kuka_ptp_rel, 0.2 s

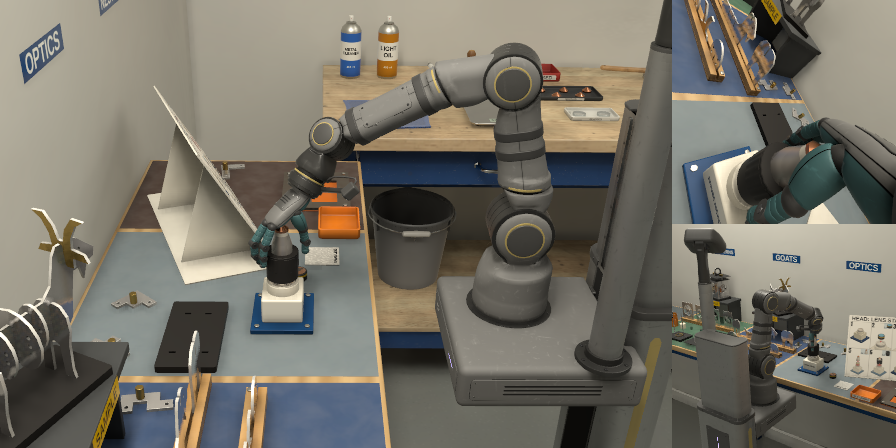R joints 3 2 -9 119 40 38 -69, 462 -4 977, -2 -1 -100, 87 50 -2, 71, tips 13 -3 104, 17 81 105, 3 81 105. Torso joints 516. Base. Camera 398 1151 1648, -2 -88 -47, -100 1 1

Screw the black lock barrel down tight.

PTP_REL {A1 2.94, A2 9.54, A3 0.66, A4 -12.09, A5 -1.52, A6 18.93, A7 -19.44}
GRIP(71.4)
